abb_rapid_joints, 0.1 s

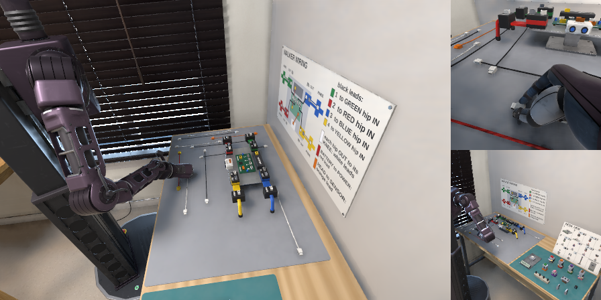R joints -13 35 -41 102 -33 -32 120, 346 -104 11, 29 57 -77, 89 -46 -1, 2, tips 14 28 105, 13 48 105, 5 37 56, -8 34 50, -17 33 45. Torso joints 753. Base. Camera 150 -823 646, 40 70 -60, 84 -54 -8
MoveAbsJ [-12.9,35.2,-41.5,102.3,-32.8,-32.0,119.8], vmax, fine, tool0;
g_MoveTo 2.0;
Set_thumb [13.7,28.0,104.5];
Set_index [13.4,47.8,105.3];
Set_middle [5.0,37.2,55.9];
Set_ring [-8.0,33.6,50.1];
Set_little [-17.5,32.8,45.0];
Set_torso [752.8];
Set_base [0.0,0.0,0.0];

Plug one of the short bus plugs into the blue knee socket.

MoveAbsJ [-13.0,35.7,-41.5,103.2,-32.4,-32.5,119.6], vmax, fine, tool0;
g_MoveTo 0.0;
Set_thumb [14.7,49.8,95.6];
Set_index [17.4,27.7,96.3];
Set_middle [5.0,37.2,54.3];
Set_ring [-8.1,33.6,48.7];
Set_little [-17.0,32.7,44.9];
